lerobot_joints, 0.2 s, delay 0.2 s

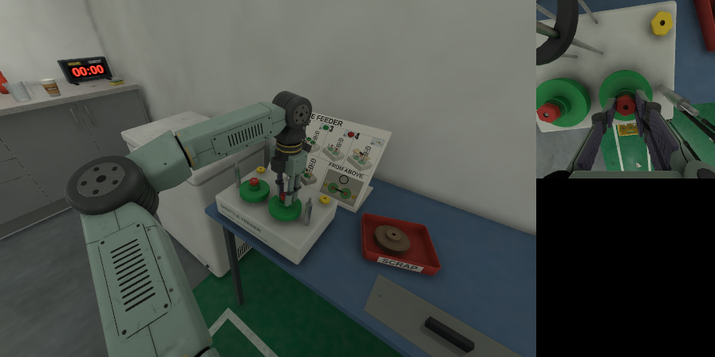R joints -25 106 79 98 72 98 -12, 670 -224 110, 0 0 -100, -90 -43 0, 29. Torso joints 621. Base. Camera 239 -27 515, 76 -25 -59, -31 -95 0
{"j1.pos": -25.0, "j2.pos": 106.4, "j3.pos": 79.3, "j4.pos": 98.4, "j5.pos": 72.2, "j6.pos": 97.6, "j7.pos": -11.6, "grip.pos": 24, "t1.pos": 620.7, "forward.pos": 0.0, "left.pos": 0.0, "turn_left.pos": 0.0}

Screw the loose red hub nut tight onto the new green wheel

{"j1.pos": -24.5, "j2.pos": 103.8, "j3.pos": 77.2, "j4.pos": 98.5, "j5.pos": 74.1, "j6.pos": 100.0, "j7.pos": 35.9, "grip.pos": 14, "t1.pos": 619.0, "forward.pos": -0.1, "left.pos": 0.0, "turn_left.pos": 0.0}
